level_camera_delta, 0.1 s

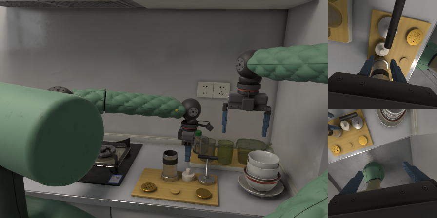R 258 287 777, 0 100 0, 97 0 -23, 110. L 111 496 1019, 0 100 0, -20 0 -98, 44. Camera 618, 0 27 96, 100 -2 0

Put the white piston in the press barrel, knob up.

R500500500 L503520500501474499500
